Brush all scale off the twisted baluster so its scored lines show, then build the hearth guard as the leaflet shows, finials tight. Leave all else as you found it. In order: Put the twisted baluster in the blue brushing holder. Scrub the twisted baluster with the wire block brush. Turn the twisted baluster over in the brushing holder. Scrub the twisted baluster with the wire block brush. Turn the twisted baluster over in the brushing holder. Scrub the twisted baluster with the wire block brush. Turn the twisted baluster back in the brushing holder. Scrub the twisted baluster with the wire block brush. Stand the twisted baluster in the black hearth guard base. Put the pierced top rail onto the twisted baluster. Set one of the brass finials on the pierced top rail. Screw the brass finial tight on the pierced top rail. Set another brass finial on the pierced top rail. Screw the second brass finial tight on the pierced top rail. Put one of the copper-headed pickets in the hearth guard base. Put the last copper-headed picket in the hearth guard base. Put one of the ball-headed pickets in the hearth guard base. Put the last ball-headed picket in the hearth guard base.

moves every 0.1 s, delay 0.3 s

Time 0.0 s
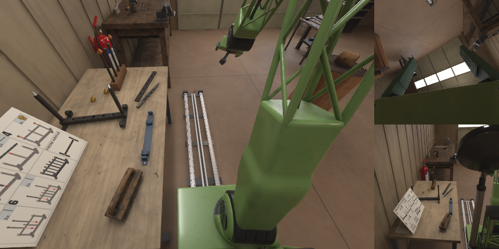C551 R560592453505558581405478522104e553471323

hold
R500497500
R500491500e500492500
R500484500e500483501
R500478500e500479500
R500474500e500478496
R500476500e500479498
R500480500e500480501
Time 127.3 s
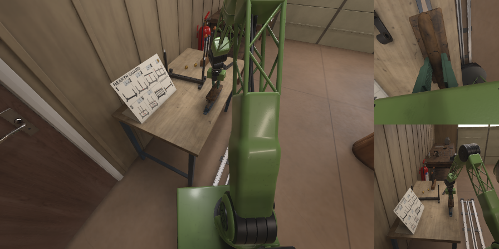C551 R557660462512599507588493454021e549507383

R477504456
R495504490
R515504528
R525504547
R523504542
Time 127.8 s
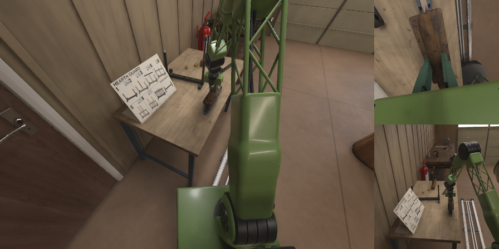C551 R550660449512599508588493454021e546503379

R504504507
R485504470
R475504451
R477504456
R495504490
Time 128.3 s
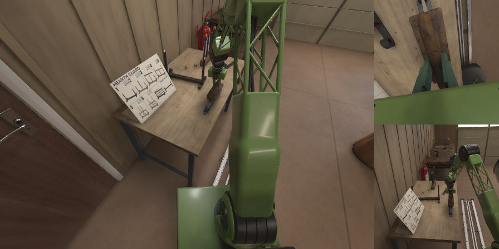C551 R556660461512599507588493454021e550508385

R515504528
R525504547
R523504542
R504504508
R485504470
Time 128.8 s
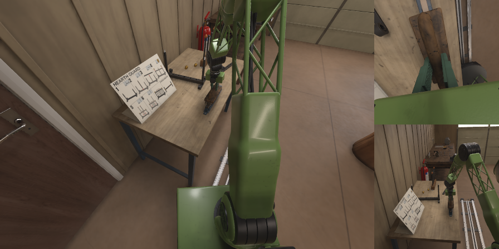C551 R554660457512599507588493454021e547505381

R475504451
R477504455
R495504490
R515504528
R525504547
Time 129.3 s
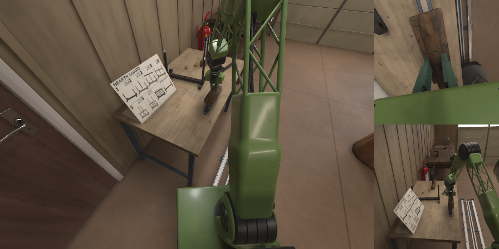C551 R552660453512599508588493454021e547504380

R522504542
R504504508
R485504470
R475504451
R477504456
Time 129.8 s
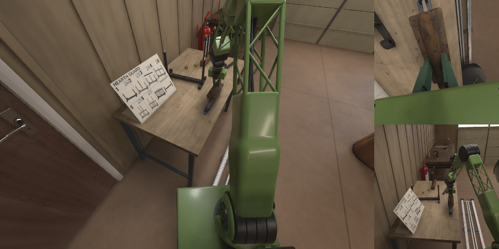C551 R558660464512599507588493454021e551509385

R496504490
R515504528
R525504547
R522504542
R504504507
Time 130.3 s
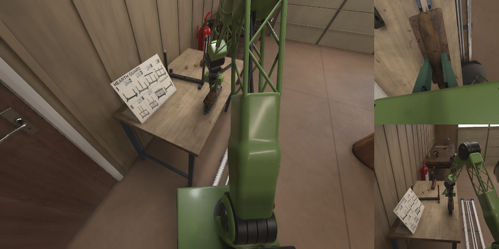C551 R552660452512599508588493454021e546503379

R485504470
R475504451
R477504456
R496504490
R514504525
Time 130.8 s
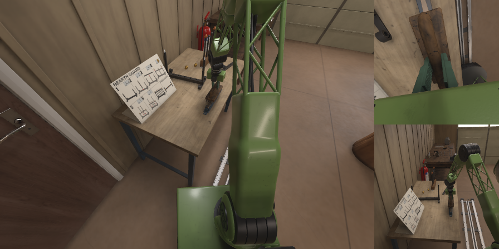C551 R554660456512599508588493454021e549507383

R514504526
R505504509
hold
hold
R511504521
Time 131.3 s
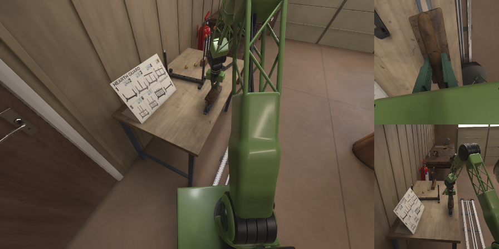C551 R554660456512599507588493454021e548506381

R518504535
R505504508
R485504469
R475504451
R477504456
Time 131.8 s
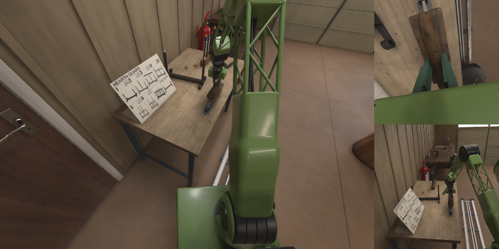C551 R558660464512599507588493454021e550509385

R495504490
R515504528
R525504547
R523504542
R504504507
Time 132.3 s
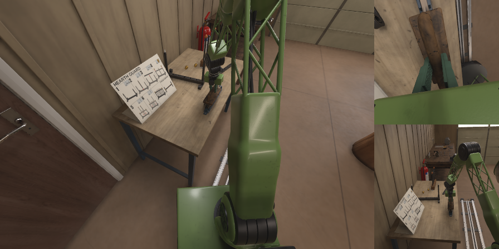C551 R552660452512599508588493454021e546503379

R485504470
R475504451
R477504456
R495504490
R515504528
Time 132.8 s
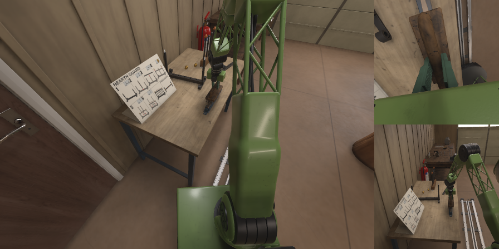C551 R554660456512599508588493454021e549507383

R525504547
R523504542
R504504507
R485504470
R475504452
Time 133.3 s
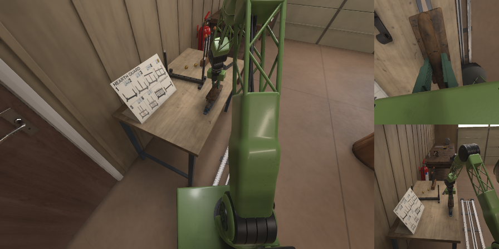C551 R556660460512599507588493454021e549507383

R477504456
R495504490
R515504528
R525504547
R523504542
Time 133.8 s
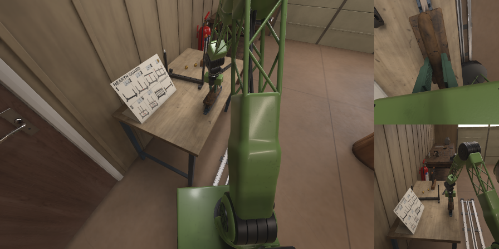C551 R550660449512599508588493454021e546503379

R504504507
R485504470
R475504451
R477504456
R495504490
